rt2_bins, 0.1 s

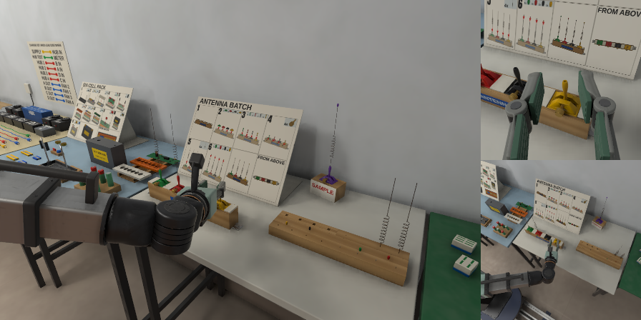R 399 582 135, -38 90 -21, 92 38 0, 34. Base. Camera 796 122 476, -51 76 -41, 83 55 -2

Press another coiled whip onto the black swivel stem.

0 149 130 125 128 128 123 164 128 128 128
